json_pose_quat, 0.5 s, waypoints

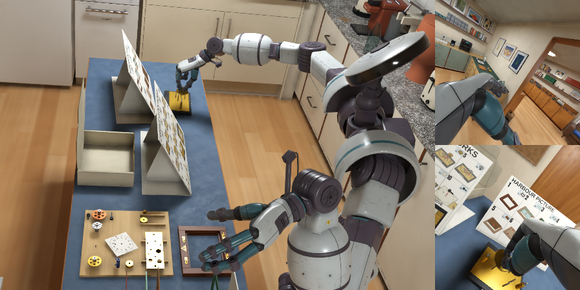R 652 -780 122, 10 -1 -100, 96 25 9, 0, tips 22 45 153, 25 71 155, 9 55 79. L 470 636 610, 90 3 -44, -2 -99 -11, 119, tips 21 14 152, 30 -130 154, 6 -130 154. Base. Camera 520 1418 1396, -3 -81 -58, -99 -7 15
{"right": {"position": [0.652, -0.780, 0.122], "rotation": [0.040, 0.613, 0.788, 0.028], "gripper": 0.000, "thumb": [0.022, 0.045, 0.153], "index": [0.025, 0.071, 0.155], "middle": [0.009, 0.055, 0.079]}, "left": {"position": [0.470, 0.636, 0.610], "rotation": [0.043, -0.847, 0.038, -0.528], "gripper": 0.119, "thumb": [0.021, 0.014, 0.152], "index": [0.030, -0.130, 0.154], "middle": [0.006, -0.130, 0.154]}, "base": [0.000, 0.000, 0.000]}

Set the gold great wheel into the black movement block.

{"right": {"position": [0.649, -0.780, 0.112], "rotation": [0.042, 0.610, 0.791, 0.026], "gripper": 0.001, "thumb": [0.023, 0.056, 0.149], "index": [0.026, 0.060, 0.151]}, "left": {"position": [0.470, 0.636, 0.609], "rotation": [0.044, -0.847, 0.037, -0.529]}}
